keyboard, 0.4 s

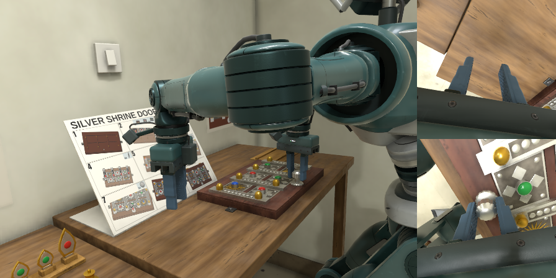R 246 301 861, 0 100 0, -68 -1 73, 29. L -77 245 591, 0 100 0, 29 0 96, 40. Base. Camera 359, -1 21 98, 100 5 0

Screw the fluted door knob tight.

R> e33 x29
